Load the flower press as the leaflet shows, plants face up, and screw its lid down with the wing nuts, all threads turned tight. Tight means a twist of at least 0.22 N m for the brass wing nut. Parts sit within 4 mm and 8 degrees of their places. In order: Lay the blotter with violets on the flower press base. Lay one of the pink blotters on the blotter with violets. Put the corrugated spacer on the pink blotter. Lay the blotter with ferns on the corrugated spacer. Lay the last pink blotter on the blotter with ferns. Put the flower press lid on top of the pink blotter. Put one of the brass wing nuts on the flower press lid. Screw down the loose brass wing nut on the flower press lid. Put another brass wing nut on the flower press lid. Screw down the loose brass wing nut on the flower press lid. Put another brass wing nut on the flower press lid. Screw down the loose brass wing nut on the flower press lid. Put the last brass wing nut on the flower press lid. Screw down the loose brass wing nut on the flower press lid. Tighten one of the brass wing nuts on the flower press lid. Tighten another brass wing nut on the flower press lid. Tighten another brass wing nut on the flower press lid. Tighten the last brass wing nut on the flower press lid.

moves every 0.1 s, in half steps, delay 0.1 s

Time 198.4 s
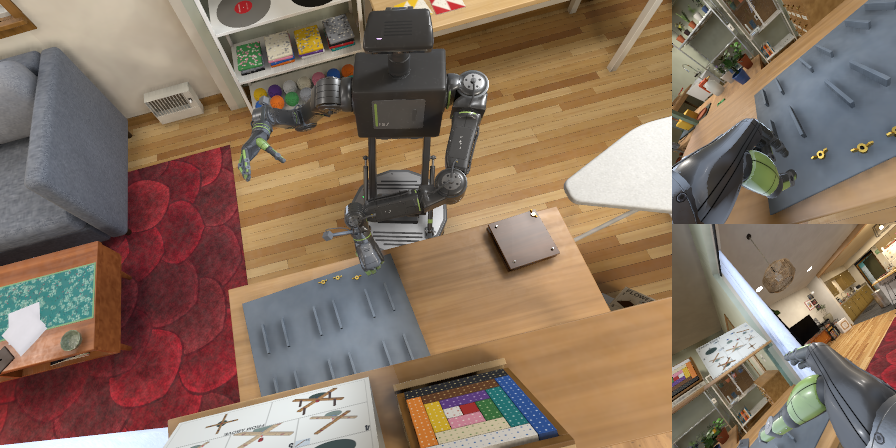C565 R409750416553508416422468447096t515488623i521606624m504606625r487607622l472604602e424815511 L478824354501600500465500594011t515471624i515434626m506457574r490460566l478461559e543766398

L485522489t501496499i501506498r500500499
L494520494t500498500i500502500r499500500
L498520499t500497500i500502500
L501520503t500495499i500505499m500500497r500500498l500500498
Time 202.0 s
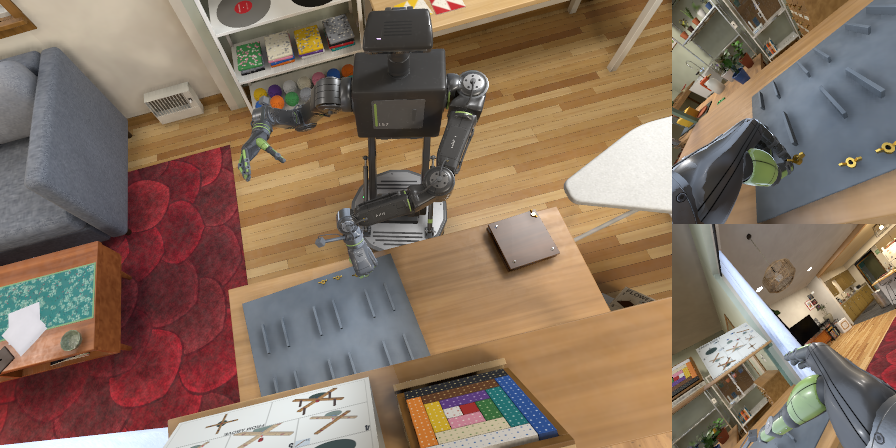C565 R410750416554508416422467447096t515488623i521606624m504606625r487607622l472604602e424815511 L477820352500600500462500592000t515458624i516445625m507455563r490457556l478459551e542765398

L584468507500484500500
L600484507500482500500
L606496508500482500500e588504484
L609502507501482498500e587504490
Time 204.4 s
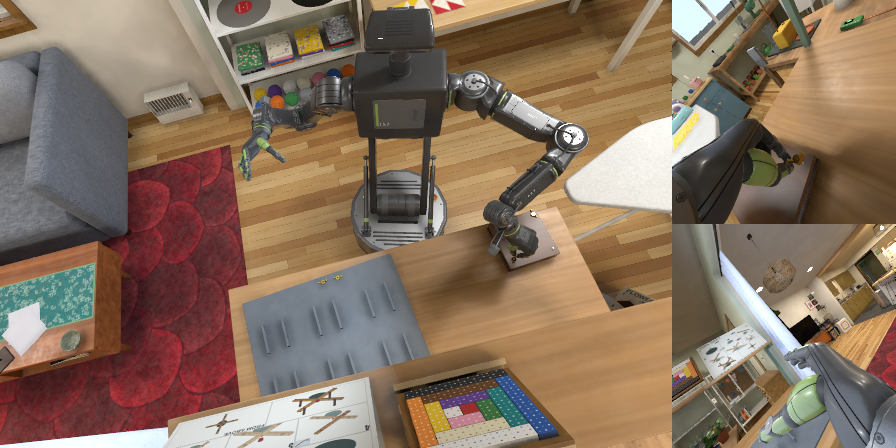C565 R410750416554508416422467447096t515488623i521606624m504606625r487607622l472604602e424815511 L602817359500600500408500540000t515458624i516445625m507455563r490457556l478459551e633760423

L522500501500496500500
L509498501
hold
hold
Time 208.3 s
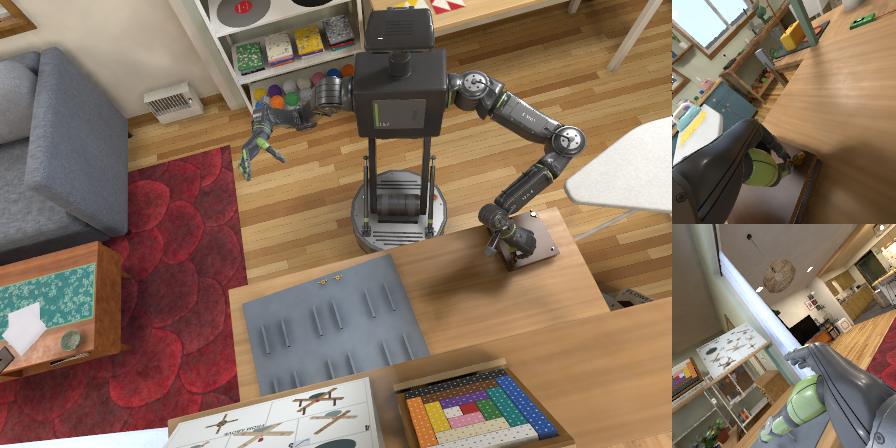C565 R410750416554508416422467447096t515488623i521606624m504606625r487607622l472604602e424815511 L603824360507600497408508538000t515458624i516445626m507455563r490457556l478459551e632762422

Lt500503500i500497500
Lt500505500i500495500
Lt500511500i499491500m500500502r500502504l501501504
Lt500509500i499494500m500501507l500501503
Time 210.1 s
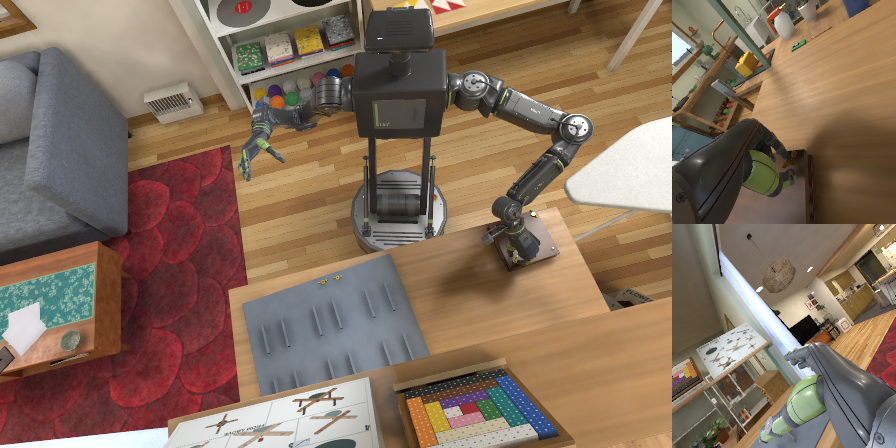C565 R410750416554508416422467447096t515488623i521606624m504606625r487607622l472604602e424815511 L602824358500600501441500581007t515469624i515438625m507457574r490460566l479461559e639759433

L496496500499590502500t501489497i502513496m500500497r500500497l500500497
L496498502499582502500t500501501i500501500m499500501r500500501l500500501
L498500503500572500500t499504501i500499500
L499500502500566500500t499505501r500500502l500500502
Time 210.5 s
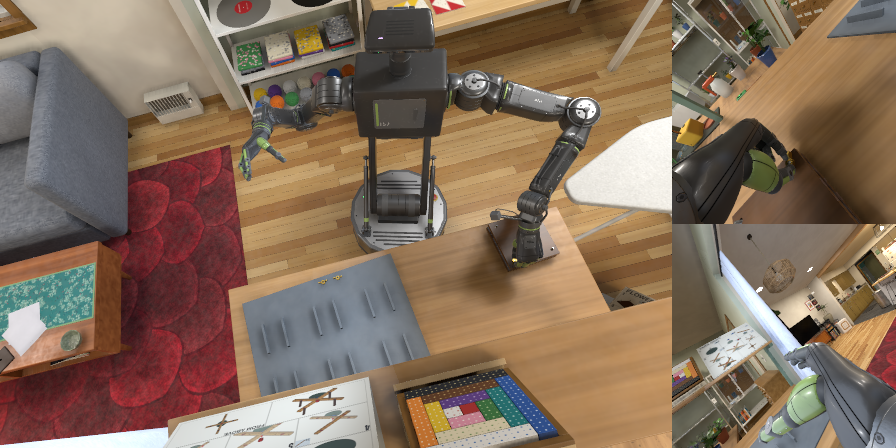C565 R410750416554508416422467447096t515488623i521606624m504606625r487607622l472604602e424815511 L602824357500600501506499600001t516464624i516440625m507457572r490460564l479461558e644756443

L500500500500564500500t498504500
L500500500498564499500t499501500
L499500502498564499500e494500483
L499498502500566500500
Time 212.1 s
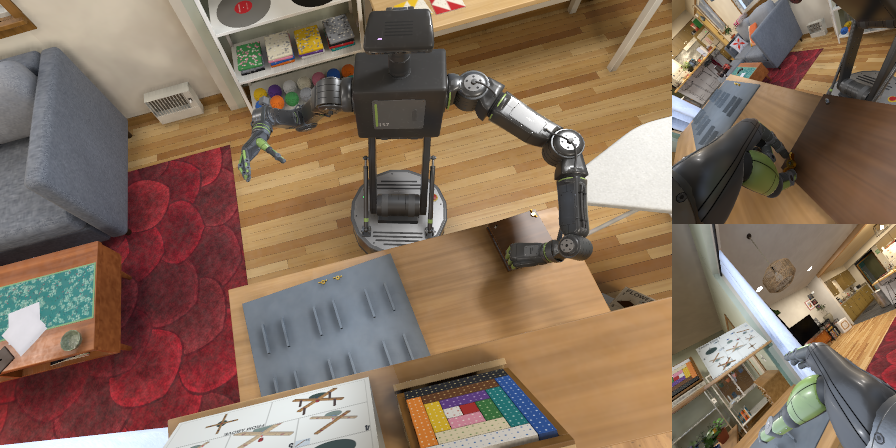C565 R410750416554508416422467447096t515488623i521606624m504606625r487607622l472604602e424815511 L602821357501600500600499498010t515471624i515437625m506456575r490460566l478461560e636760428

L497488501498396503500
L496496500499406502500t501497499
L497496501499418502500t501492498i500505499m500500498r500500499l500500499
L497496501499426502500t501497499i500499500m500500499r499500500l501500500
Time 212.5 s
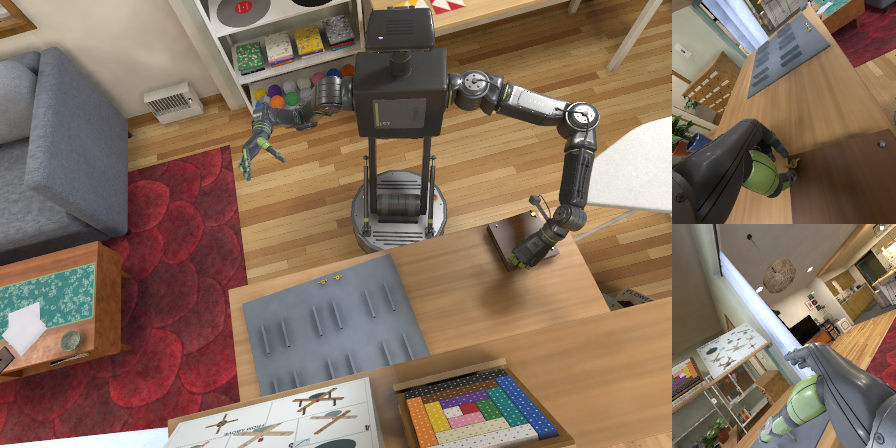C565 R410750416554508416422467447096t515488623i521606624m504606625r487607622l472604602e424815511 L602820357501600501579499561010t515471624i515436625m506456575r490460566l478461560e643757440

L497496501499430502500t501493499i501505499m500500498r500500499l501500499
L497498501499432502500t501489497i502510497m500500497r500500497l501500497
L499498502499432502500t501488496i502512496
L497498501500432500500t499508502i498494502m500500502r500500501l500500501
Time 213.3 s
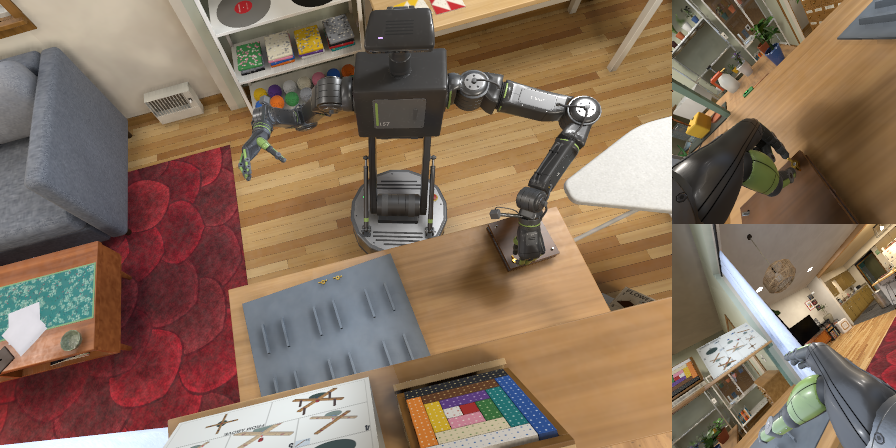C565 R410750416554508416422467447096t515488623i521606624m504606625r487607622l472604602e424815511 L602819357500600501484499599007t515469624i515437625m506456573r490460565l479461559e644756442

L501500498500386500500
L499498497500380500500
L498502499502382501500
L499502502501416498500
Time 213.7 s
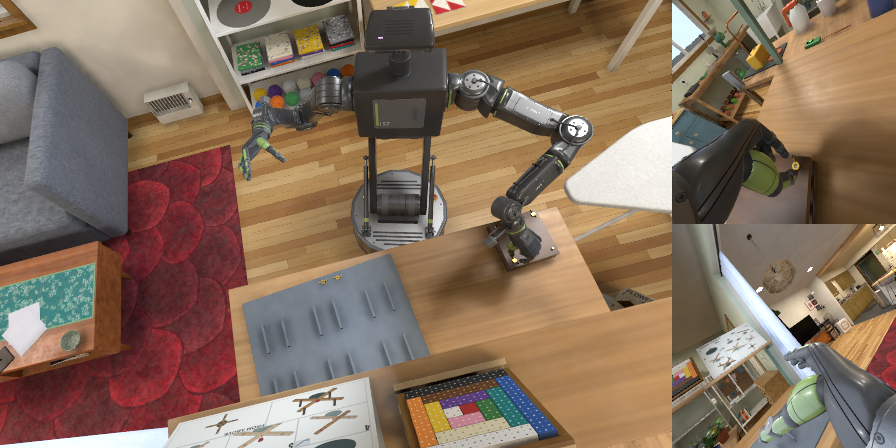C565 R410750416553508416422467447096t515488623i521606624m504606625r487607622l472604602e424815511 L602819357499600499417500556009t515470624i515437625m506456574r490460566l479461559e635760426

L500500504501462498500
L501498503503490499500
L501498503
hold
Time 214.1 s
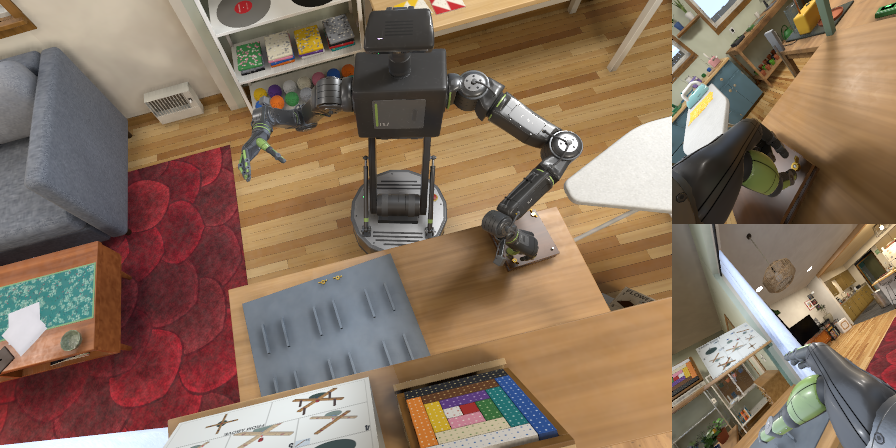C565 R410750416554508416422467447096t515488623i521606624m504606625r487607622l472604602e424815511 L602819357500600500402500521009t515470624i515437625m506456574r490460566l479461559e629762419

hold
L499512502e500500500
L500530504500502500500t500498500i500501500e498504499
L501528503500536500500t500495499i500503499e517500519
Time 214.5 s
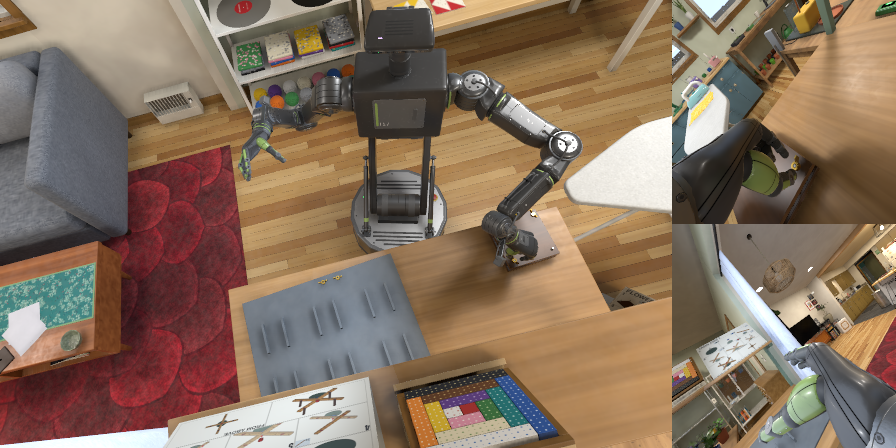C565 R410750416554508416422467447096t515488623i521606624m504606625r487607622l472604602e424815511 L602820357500600500402500522009t515470624i515437625m506456574r490460566l479461559e628762419

L501512503500582500500t500498500i500500501e547490555
L501500503499612502500t500494499i500504499e561480579
L500498504500620500500t501487496i502512496m500500497r500500497l500500498
L500496504498614499500t500485495i502515495l501500497
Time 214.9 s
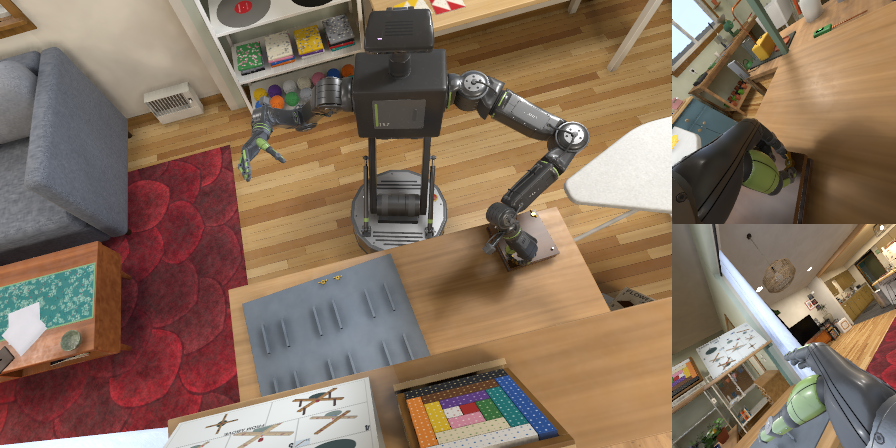C565 R410750416554508416422467447096t515488623i521606624m504606625r487607622l472604602e424815511 L601824357500600501433499574004t516467624i515438625m506456574r490460566l479461559e639759433

L499496502497604501500t500490497i502511497m500500497r500500497
L499498502499594502500t499494498i502509497m500500497r500500497l501499497e526480552
L499498502500582500500t498495499i501508498m500500497r500500497
L499498502500572500500t499498499i501506498m500500497r500500497l500500498
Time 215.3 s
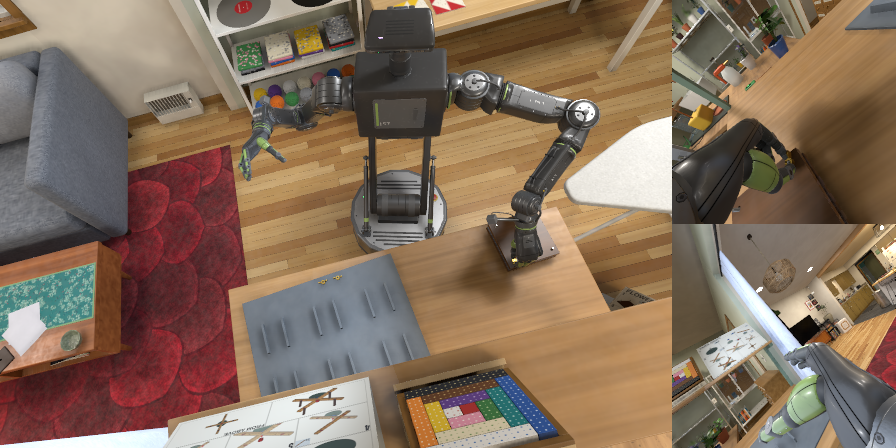C565 R410750416554508416422467447096t515488623i521606624m504606625r487607622l472604602e424815511 L602825357500600501494500600000t517463623i516439625m506456570r490460562l479461556e644756442

L499498502500566500500t499500500i500504499m500500497r500500497l500500498
L501498503499564502500t499501500i500503499m500500497r500499498l500499498
L502498501499562502500t499502501i500502500m500500499r500498500l500499500
L500498500500562500500i500502500m500500501r499499502l500500502
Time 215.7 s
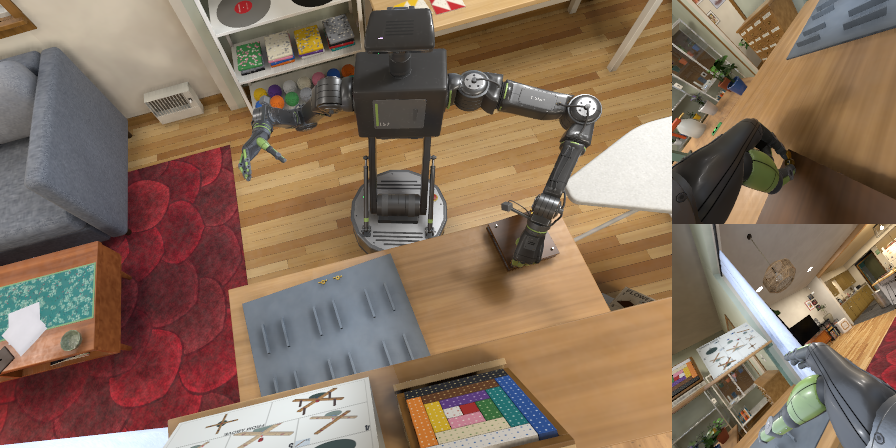C565 R410750416554508416422467447096t515488623i521606624m504606625r487607622l472604602e424815511 L602824357501600500543499590002t516464623i515439625m506456567r490460559l479460553e645756444

L500498500501564498500t498502501i500501500m500500503
L500500500500572500500m500500504r500500503l500501503
L499500502500584500500t498501500
L499500502500594500500i500501499m500500503r500500502
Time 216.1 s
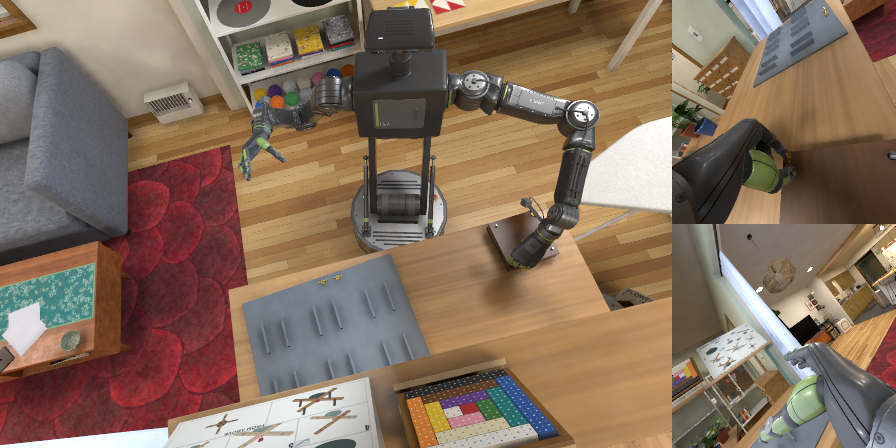C565 R410750416554508416422467447096t515488623i521606624m504606625r487607622l472604602e424815511 L602824357500600500580500560005t516466625i515437626m506456569r490459561l478460555e643758439

L499500502501606498500r500500502l501500501
L499500502501616498500l501500501
L498500503501622498500m500500501
L498496503501598498500t500498499i500503499
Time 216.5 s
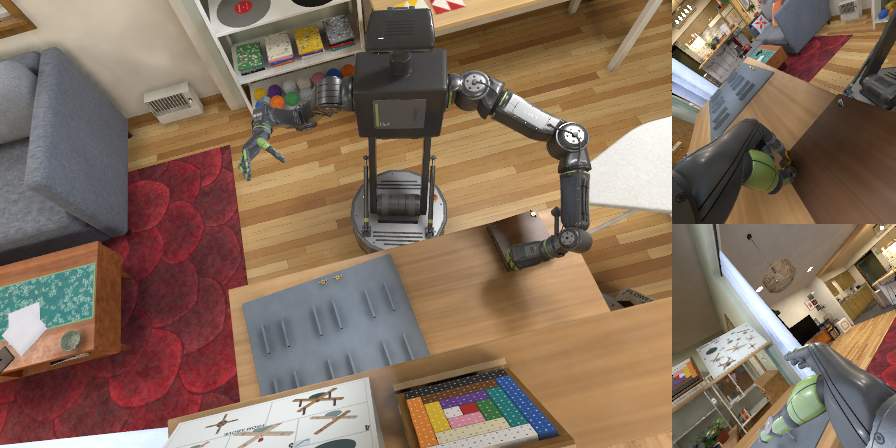C565 R410750416553508416422467447096t515488623i521606624m504606625r487607622l472604602e424815511 L602825357500600500599500487005t515467624i515437625m506456572r490459564l479460557e632762423

L500488504501512498500t500499499i500502500r500501501l500500501e492494491
L502480504499426497500t500502500i500499501m500500502e559480557
L506472506498386499500t499504500i499497501r500500502l500500501
L503472506499380502500i500497500r500500501l500501501
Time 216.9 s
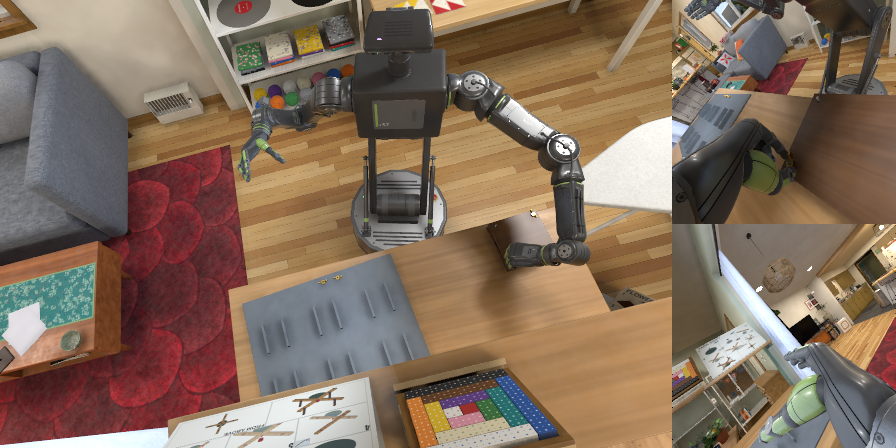C565 R410750415554508416422468447096t515488623i521606624m504606625r487607622l472604602e424815511 L601823357501600500596499472005t515467624i515438625m507456573r490460565l479460558e629761419

L501478503498388503500
L497492501498396503500t501500500i500500499
L496496500498408503500t501499500i500501500
L497496501499422502500t500499500
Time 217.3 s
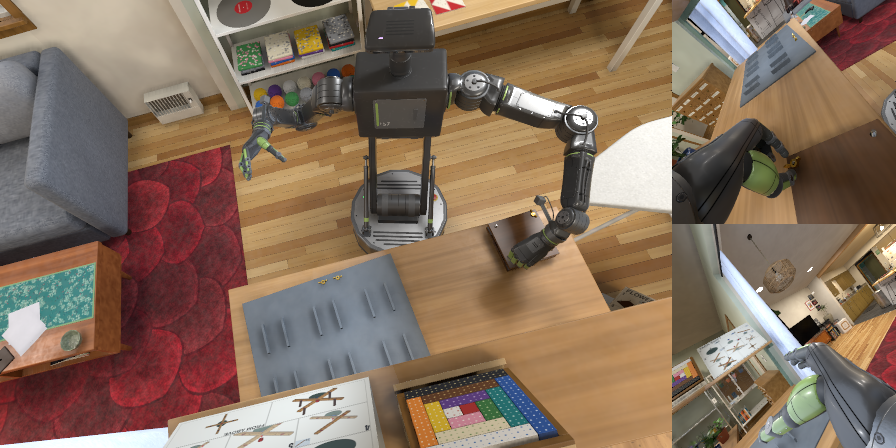C565 R410750416554508416422467447096t515488623i521606624m504606625r487607622l472604602e424815511 L602820358500600501581499559010t515471624i515436625m507456574r490460566l479461559e644757441

L497496501499430502500
L499498502499432502500
L497498501500432500500e504492509
L497498501500432500500
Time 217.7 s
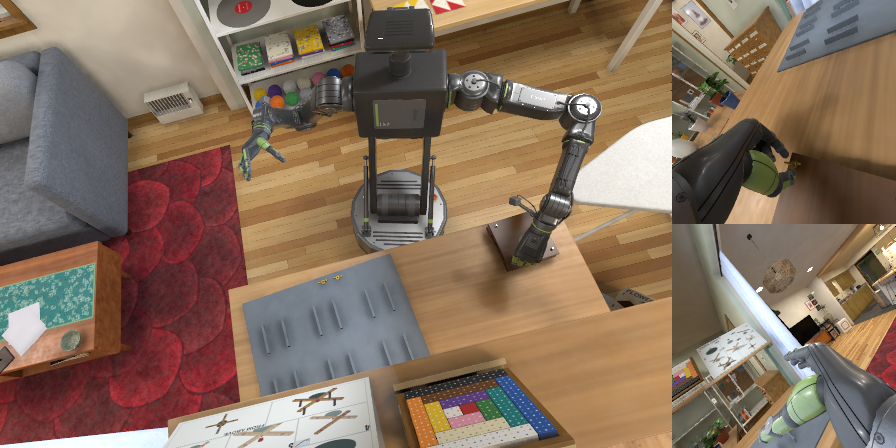C565 R410750416554508416422467447096t515488623i521606624m504606625r487607622l472604602e424815511 L602819358500600500546500589009t515470624i515437625m507456574r490460566l479461559e645756446

L498498499500430500500
L500500500500424500500
L499498497499416502500
L499496497499406502500
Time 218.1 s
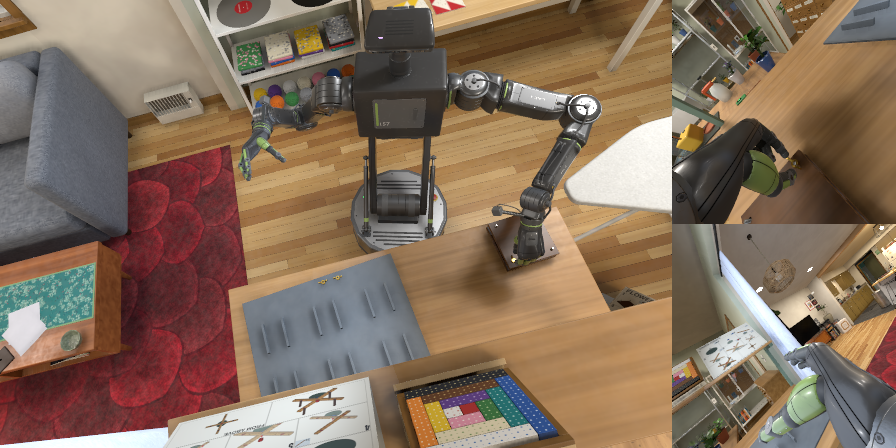C565 R410750416553508416422467447096t515488623i521606624m504606625r487607622l472604602e424815511 L602819358500600501487499599009t515470624i515437625m507456574r490460566l479461559e644757442

L501498498500394500500
L499500497500384500500e450518414
L498500499500380500500
L500500500501388498500e435516416
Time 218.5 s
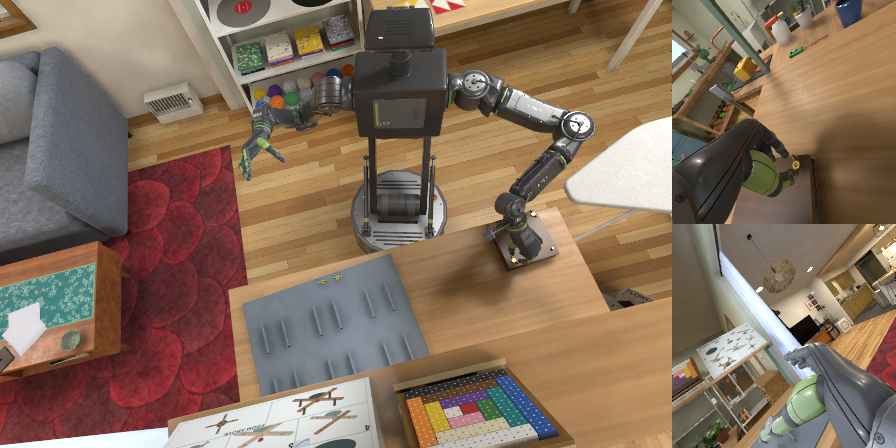C565 R410750416553508416422467447096t515488623i521606624m504606625r487607622l472604602e424815511 L602819357499600499420500560009t515470624i515437625m507456574r490460566l479461559e634761425

L499500502503428499500
hold
hold
hold
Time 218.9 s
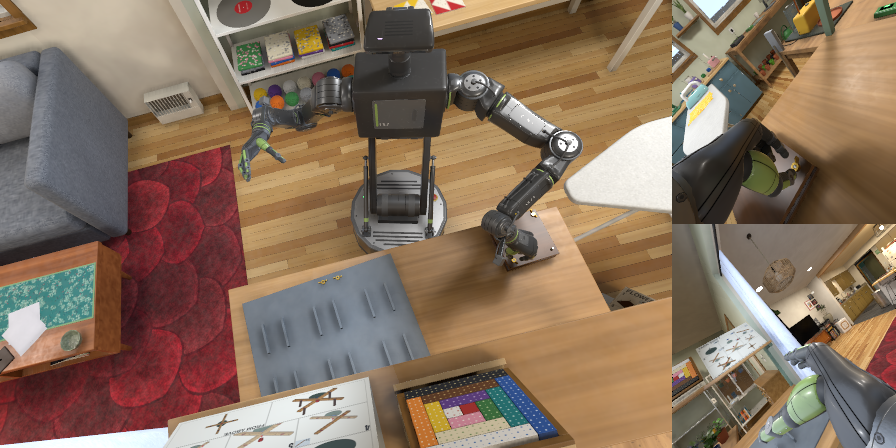C565 R410750416554508416422467447096t515488623i521606624m504606625r487607622l472604602e424815511 L601819357500600500402500522009t515470624i515437625m507456574r490460566l479461559e629762419

hold
hold
hold
L499500502500498500500
hold
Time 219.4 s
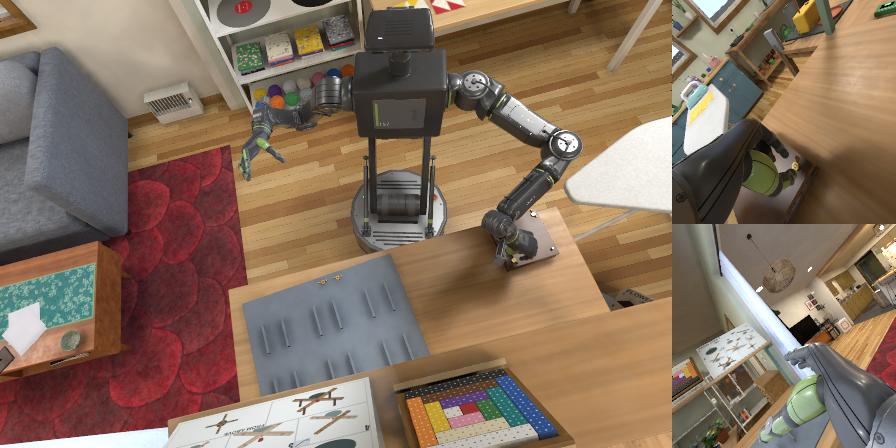C565 R410750416554508416422467447096t515488623i521606624m504606625r487607622l472604602e424815511 L601819357500600500402500522009t515470624i515437625m507456574r490460566l479461559e629762419

L500498500500500500500
hold
hold
L499518502
L498534503500508500500
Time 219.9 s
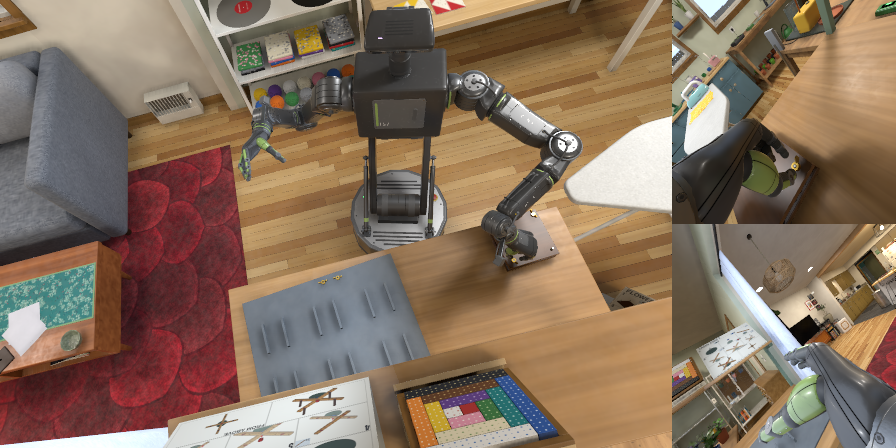C565 R410750416554508416422467447096t515488623i521606624m504606625r487607622l472604602e424815511 L601820357500600500402500521009t515470624i515437625m507456574r490460566l479461559e629762419

L501526503500550500500t501494498i501506498m500500499
L502506501500594500500t500498500i500502500m499500500
L502496504500616500500t501492498i501508498m500500499r500500499l500499499e563474583
L500496504500620500500t501483494i503517494m500500497r500500497l501499498
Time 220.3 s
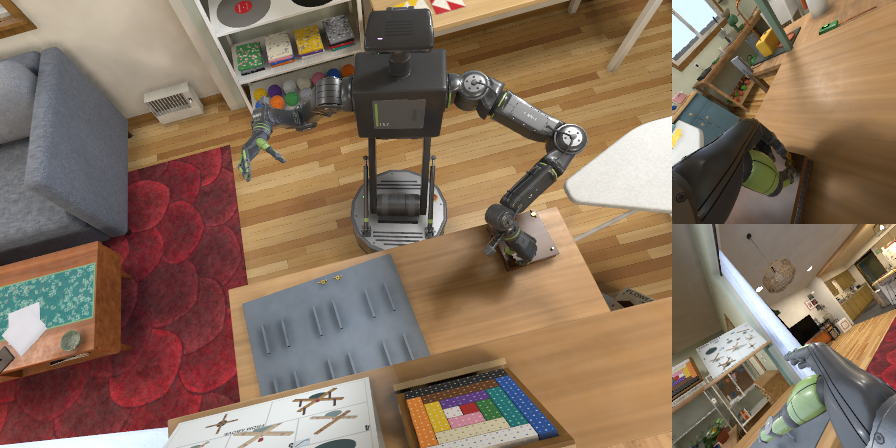C565 R410750416554508416422467447096t515488623i521606624m504606625r487607622l472604602e424815511 L601825357500600501430499571004t516467624i516439625m506456574r490460566l479461559e637761429

L500496504498612499500t501475490i504524489l501500497
L498498503497602501500t500482493i504520491m500500497r500500497l501500497e534476566
L498498503499592502500t499488496i501517493m500500497r500500497
L498500503500578500500t500492497i498510496m500500497r500500497l500500498
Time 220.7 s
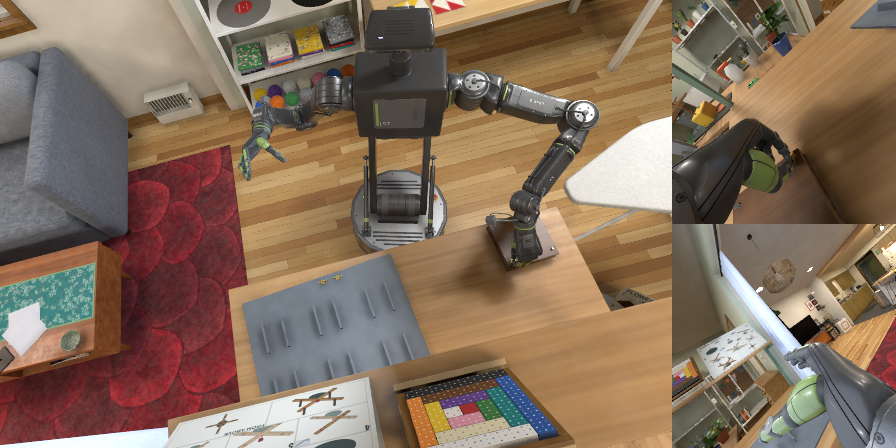C565 R410750416554508416422467447096t515488623i521606624m504606625r487607622l472604602e424815511 L601824357500600500490500600000t516458621i521445623m506456570r490460562l479461556e643757441

L501500503500568500500t501496499i498507498m500500497r500500497l500500498
L503502502500564500500t501501501i499502500m500500497r500500497l500500498
L504502500500564500500t499504501i499500500m500500497l500499498
L504502500500564500500t498505501i499498500r499499498
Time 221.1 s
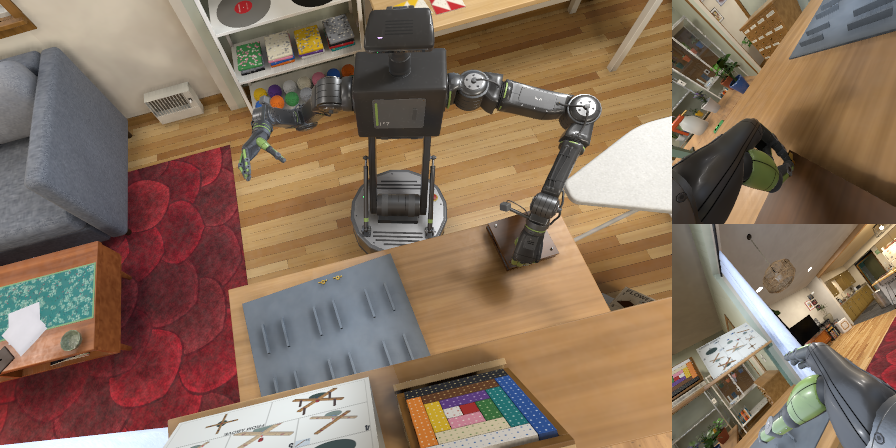C565 R410750416554508416422467447096t515488623i521606624m504606625r487607622l472604602e424815511 L601824357500600500546500589000t517459622i516445624m506456566r491460559l479460553e645756444

L504504500500564500500t498506502i500497501r499498500
L503502499501566498500m500500502r500499501l500500501
L502504501501576498500t497506502i499497501m500500503r500500503l500500502
L502504501503588499500t497506501i499497501m500500504r500500503l500500503
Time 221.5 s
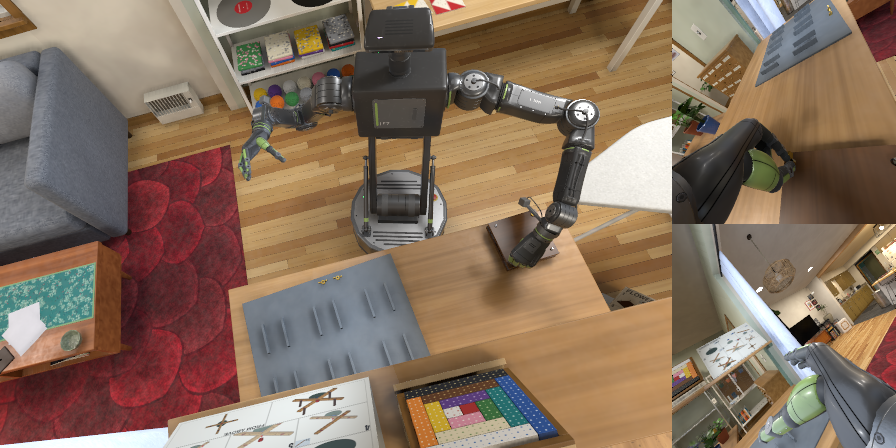C565 R410750416554508416422467447096t515488623i521606624m504606625r487607622l472604602e424815511 L601824357501600500578500562000t518462623i516443624m507456566r490459559l478460553e643757441

L500506500503598499500t497503501m500500504r500500503l501501503
L500506500503610499500r500500503
L499506502503618499500m500500503l501501502
L499506502503622499500
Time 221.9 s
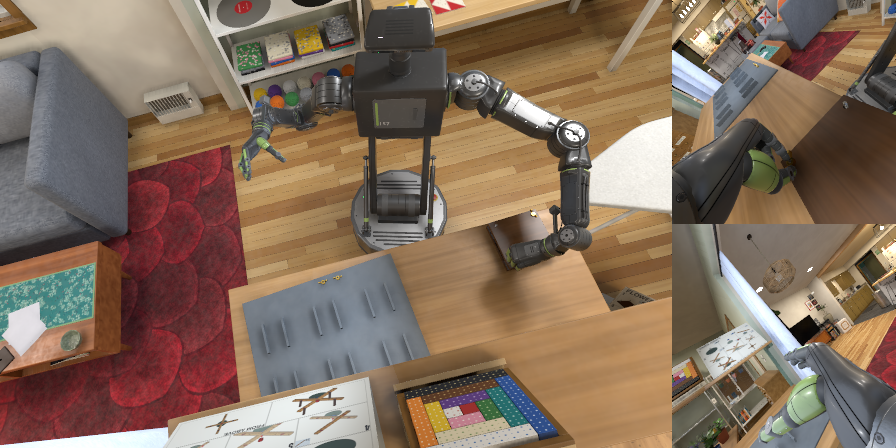C565 R410750416553508416422467447096t515488623i521606624m504606625r487607622l472604602e424815511 L601824357500600499598500481002t516466624i516442624m507456571r490459563l479461557e631763421

L500502504503578499500r500500501l500500501
L500496504501484498500t499502500i499497501m500500501r500500502l500500501e515490511
L502486504501410498500t499504500i499494501m500500502l500500502
L503474506500382500500i499494501r500500502
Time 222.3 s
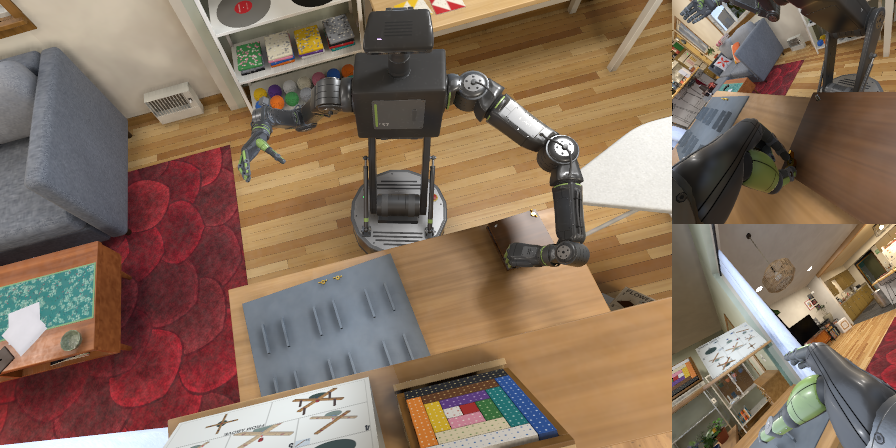C565 R410750415554508416422468447096t515488623i521606624m504606625r487607622l472604602e424815511 L601823357501600500598499479005t515468624i515439625m507456573r490459565l479461559e631762421

L501472505498384503500t500503500
L498482503498392503500i500498500
L495492501498400503500
L493494500498414503500
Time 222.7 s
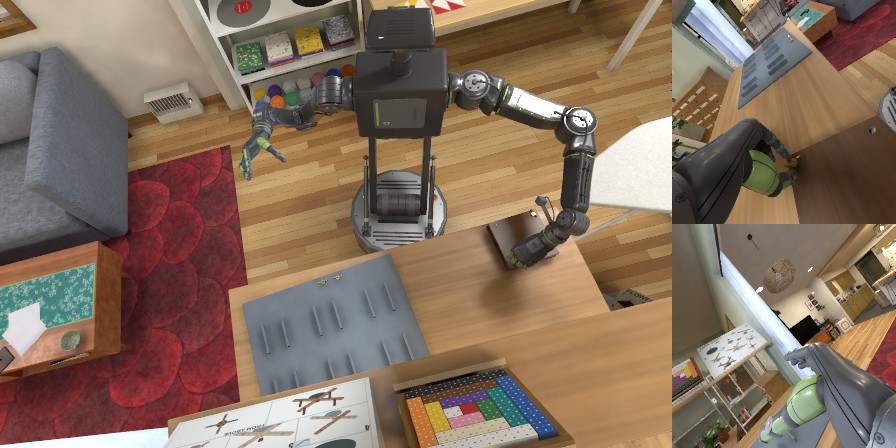C565 R410750416554508416422467447096t515488623i521606624m504606625r487607622l472604602e424815511 L602820357501600500583499556010t515471624i515436625m507456574r490459566l479461560e643758440

L497496501499426502500e518482538
L497498501501430503500
L497498501501430503500
L499498502500432500500
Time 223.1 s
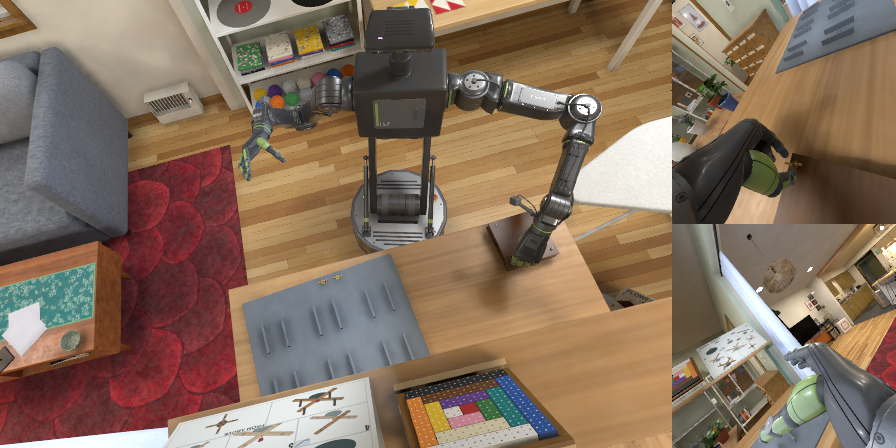C565 R410750416554508416422467447096t515488623i521606624m504606625r487607622l472604602e424815511 L601820358500600501548500588010t515471624i515436625m507456574r490459566l479461560e645756445

L497496501500432500500
L498498499500430500500
L499498497500422500500
L501498498499412502500
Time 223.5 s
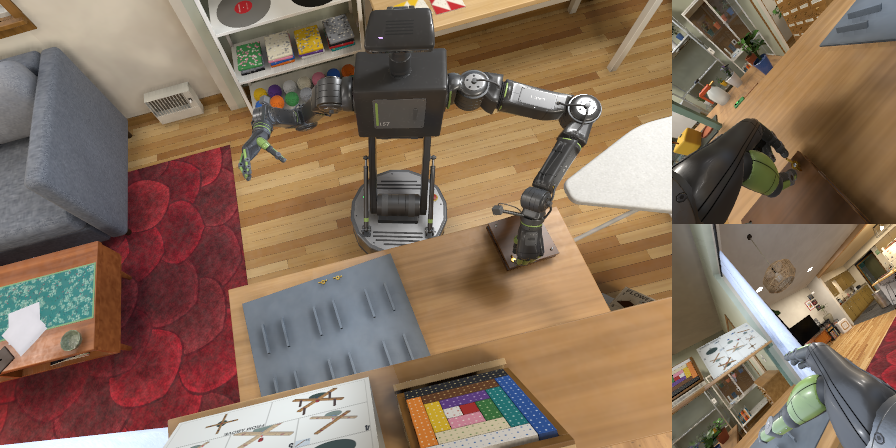C565 R410750416554508416422467447096t515488623i521606624m504606625r487607622l472604602e424815511 L601819358500600501499499600010t515471624i515436625m507456574r490459566l479461560e645756445

L498500499499404502500
L498500499500392500500
L500500500501382498500e444516408
L501500498501378498500
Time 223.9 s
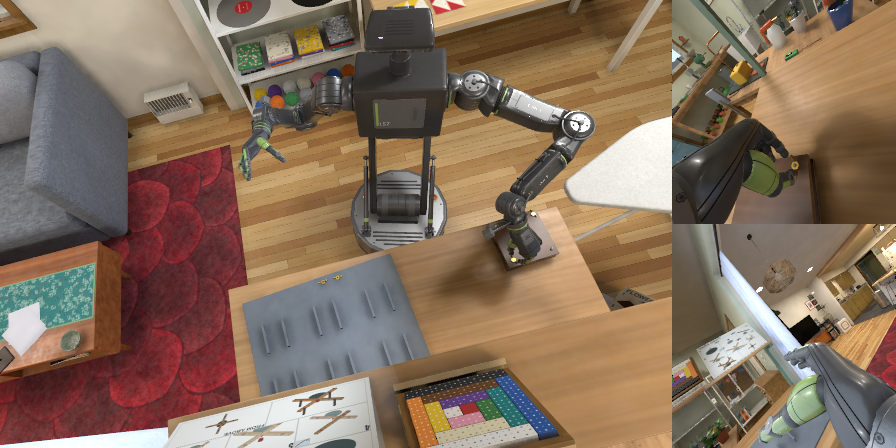C565 R410750416553508416422467447096t515488623i521606624m504606625r487607622l472604602e424815511 L601819358499600499431500572010t515471624i515436625m507456574r490459566l479461560e639760433

L500500500503396499500
L498500503503442499500
hold
hold
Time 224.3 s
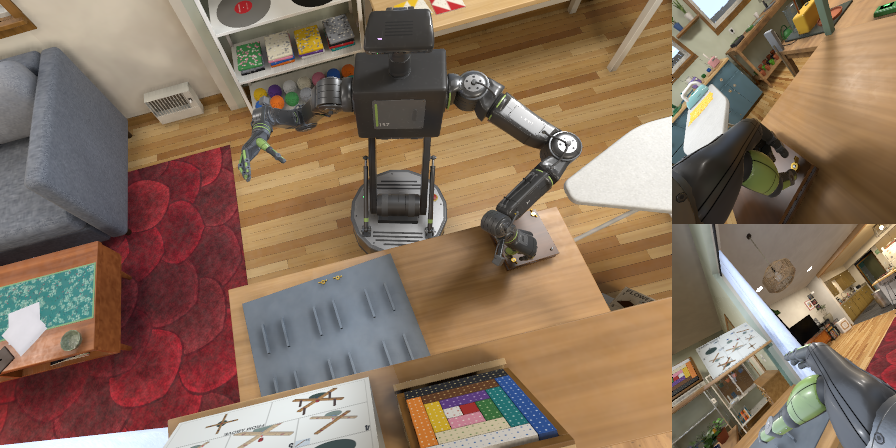C565 R410750416554508416422467447096t515488623i521606624m504606625r487607622l472604602e424815511 L601819357500600500402501521010t515471624i515436625m507456574r490459566l479461560e629763419

L501500503
hold
hold
L499514502
L498532503499504502500t500497500i500503500
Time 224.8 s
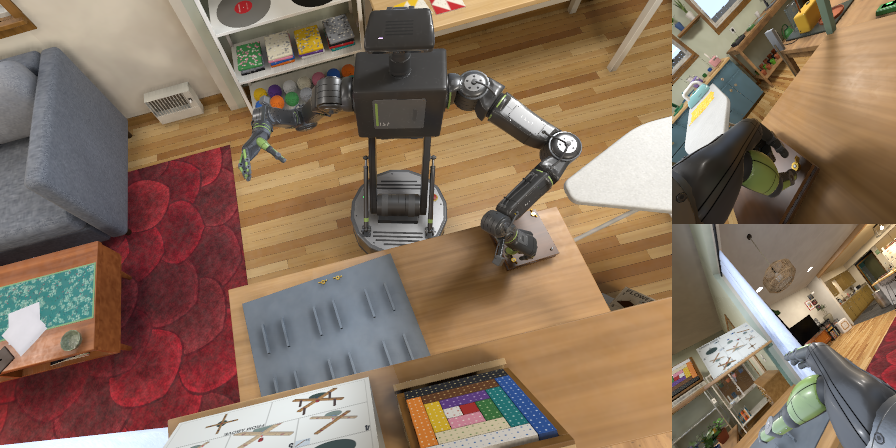C565 R410750416554508416422467447096t515488623i521606624m504606625r487607622l472604602e424815511 L601820358500600500402500521010t515471624i515436625m507456574r490459566l479461560e628763419

L499528502500540500500t500494499i500505499
L500508500500586500500t500498500i500502500e549482556
L501498503500614500500t500493498i501506498r500500499e560472576
L500496504500620500500t500501500i500500501r500501500
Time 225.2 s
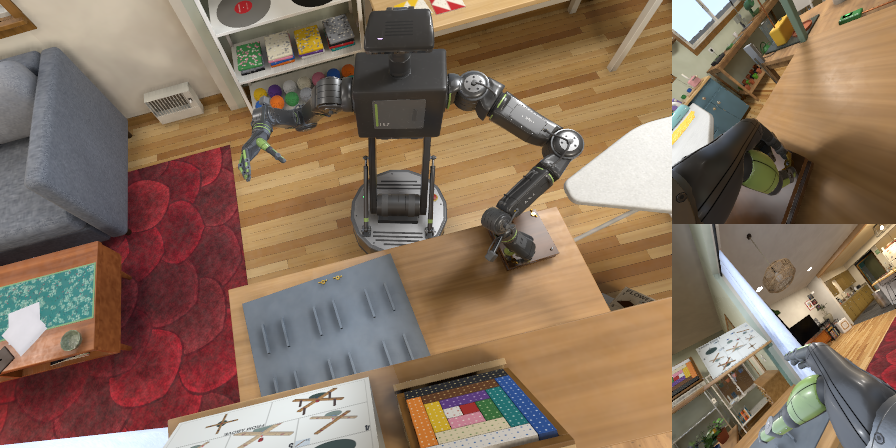C565 R410750416554508416422467447096t515488623i521606624m504606625r487607622l472604602e424815511 L601825357500600501413500550004t515467624i515439625m507456574r490459566l479461560e633763424

L499496502498612499500
L499496502497604501500t499501500i500501499e534478566
L499498502499594502500t499494499i501508498m500500498r500500498l500500499
L500498500499580502500t499494499i501507498m500500497r500500497l501500497
